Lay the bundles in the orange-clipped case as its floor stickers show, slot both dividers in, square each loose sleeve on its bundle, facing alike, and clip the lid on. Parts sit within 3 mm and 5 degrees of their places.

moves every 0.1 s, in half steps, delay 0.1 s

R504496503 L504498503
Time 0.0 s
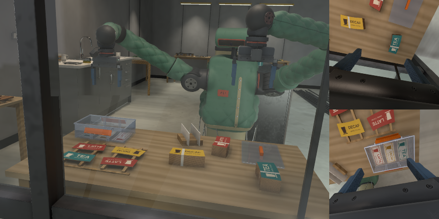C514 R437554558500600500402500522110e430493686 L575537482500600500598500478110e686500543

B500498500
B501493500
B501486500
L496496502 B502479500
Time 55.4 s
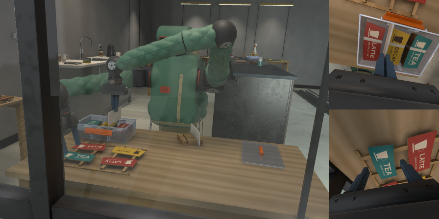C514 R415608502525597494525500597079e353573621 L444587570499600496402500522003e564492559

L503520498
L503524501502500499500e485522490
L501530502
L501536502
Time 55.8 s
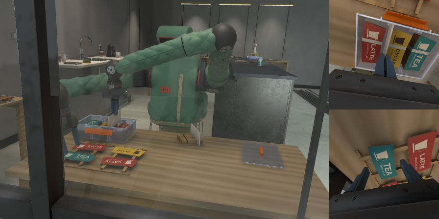C514 R415608502525597494525500597079e353573621 L444592570500600500402500522003e563495557

L503538501
L503536501
L502532503
L502522503
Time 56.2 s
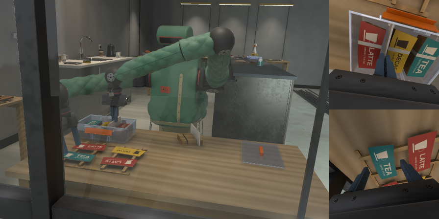C514 R415608502525597494525500597079e353573621 L444600569500600500402500522003e561499555

L503514501
L503506501
L503500501500500500512
hold
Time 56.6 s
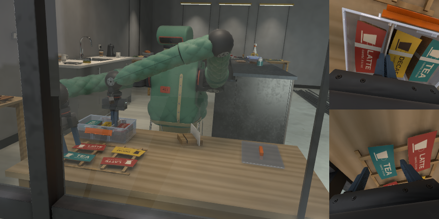C514 R415608502525597494525500597079e353572621 L444604570500600500402500522003e560501554

hold
hold
L501494502
L501476502
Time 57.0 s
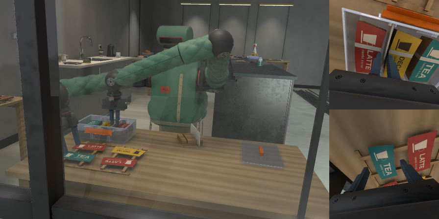C514 R415608502525597494525500597079e353572621 L444604569500600500402500522015e560501554

L508454502
L531432499498496501500
L560422496499492503507
L593438494501488502500e592472509
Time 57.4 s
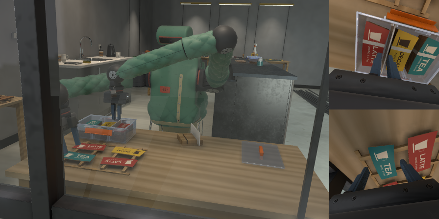C514 R414608502525597494525500597079e353572621 L448594569500600499402500520015e564497556

L615466493500488500500
L628486491500486500500
L629496490502486499500
L628504491501486497500e612508509
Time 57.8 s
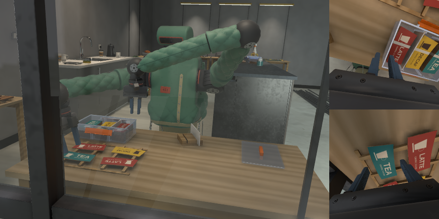C514 R415608502525597494525500597079e353573621 L472588567499600500401499511022e589491559

L628508491499486498500e612510516
L626510492500484500500e615516518
L628514491502484499500e617524522
L631514489502486499500e621528529
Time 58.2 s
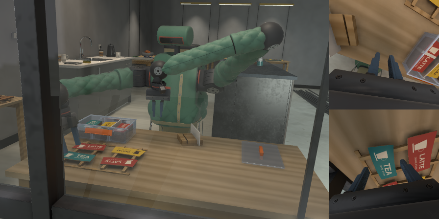C514 R414608502525597494525500597079e353573621 L499590565499600500400499500022e615491563

L628514491499486498500
L628512491499486498500
L620512493499486498500
L601508492500488500500e594536542
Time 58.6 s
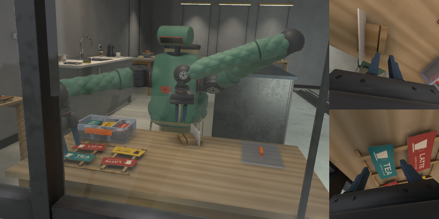C514 R415608502525597494525500597079e353573621 L526593563499600500401499489022e642497572

L577502494500492500500
L551500497501494497500
L530500500
hold
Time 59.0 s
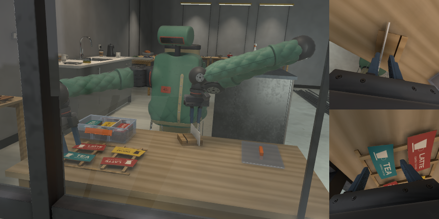C514 R415607502525597494525500597079e353573621 L540595562500600500401500484022e659503581

hold
hold
hold
hold
hold
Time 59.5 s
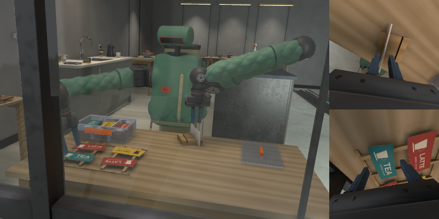C514 R415608502525597494525500597079e353573621 L541595562500600500401500484022e661504582

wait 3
L499508503
L499520503
L501526502
L501526502
L501524502
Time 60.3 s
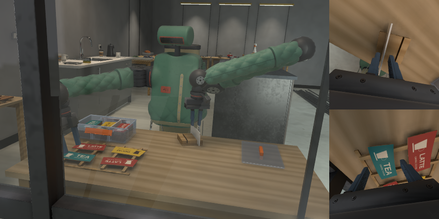C514 R415608502525597494525500597079e353573621 L541598562500600500401500484022e660505580

L499518503e492508486
L501510502499498503500e491506491
L501506502498498501478
L501502502500500500500
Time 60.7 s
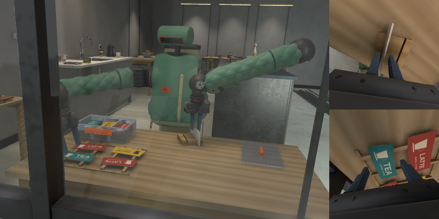C514 R415608502525597494525500597079e353573621 L541603562500600500401500483022e659506579

hold
hold
L501494502
L501476502
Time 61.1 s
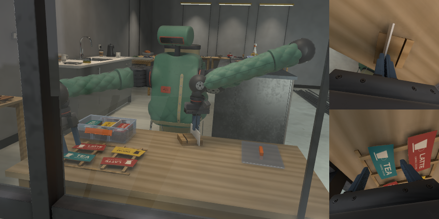C514 R415608502525597494525500597079e353573621 L541604562500600500401500483003e659506579

L497456502
L475436505498502501500
L445426508498506501500e448456485
L415438511499508498500e413448466
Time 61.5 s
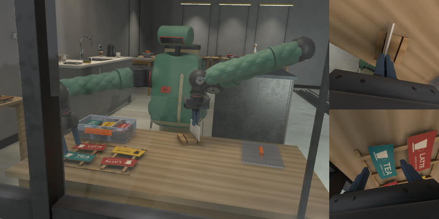C514 R415607502525597494525500597079e353573621 L539596562499600500401499484003e659504580

L393458514499510498500e387452453
L382472515498510501500e378462449
L381478516498512501500e374470451
L382484518498512501500e371480453
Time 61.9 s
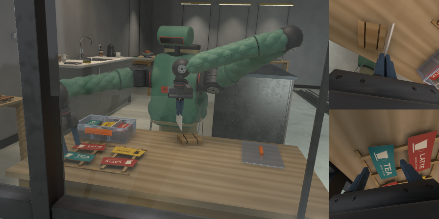C514 R415608502525597494525500597079e353573621 L518586564500600499400500490003e638492573

L381488516498512501500e371486457
L380490514499512503500e371492462
L382492515499512503500e375498469
L381494516498512501500
